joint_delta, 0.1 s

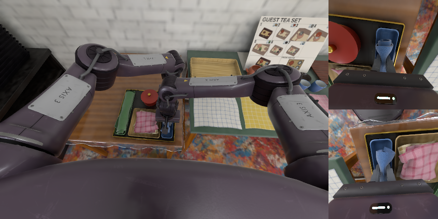R joints 77 13 -105 93 -73 -18 171, 402 0 747, 6 0 -100, 2 100 0, 16. L joints 84 -4 -118 52 -66 14 -31, 538 -2 746, -5 0 -100, -2 -100 0, 14. Torso joints 689. Base. Head 3 60. Camera 123 3 1383, 49 3 -87, 5 -100 0

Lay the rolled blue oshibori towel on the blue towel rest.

R496501497496505497495498 L495496497493503500498498
